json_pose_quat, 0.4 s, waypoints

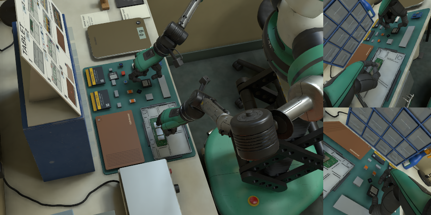R 478 -142 29, 0 0 -100, 100 9 0, 22, tips 17 21 107, 17 72 108, 6 43 74, -10 40 66, -22 39 59. L 411 76 28, -12 6 -99, -90 42 14, 0, tips 32 -78 94, 30 -110 121, 5 -41 64, -10 -38 59, -22 -37 55. Base. Camera 603 914 1370, -10 -57 -82, -99 15 1
{"right": {"position": [0.478, -0.142, 0.029], "rotation": [0.000, -0.674, -0.738, 0.000], "gripper": 0.022, "thumb": [0.017, 0.021, 0.107], "index": [0.017, 0.072, 0.108], "middle": [0.006, 0.043, 0.074], "ring": [-0.010, 0.040, 0.066], "little": [-0.022, 0.039, 0.059]}, "left": {"position": [0.411, 0.076, 0.028], "rotation": [0.036, 0.536, -0.842, -0.059], "gripper": 0.000, "thumb": [0.032, -0.078, 0.094], "index": [0.030, -0.110, 0.121], "middle": [0.005, -0.041, 0.064], "ring": [-0.010, -0.038, 0.059], "little": [-0.022, -0.037, 0.055]}, "base": [0.000, 0.000, 0.000]}

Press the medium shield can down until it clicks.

{"right": {"position": [0.479, -0.141, 0.029], "rotation": [0.001, -0.672, -0.740, 0.000], "thumb": [0.016, 0.021, 0.106], "middle": [0.006, 0.043, 0.075], "little": [-0.021, 0.039, 0.058]}, "left": {"position": [0.389, 0.126, 0.056], "rotation": [0.042, 0.535, -0.840, -0.076], "thumb": [0.033, -0.077, 0.094], "index": [0.029, -0.110, 0.122], "ring": [-0.010, -0.037, 0.060], "little": [-0.021, -0.037, 0.055]}}
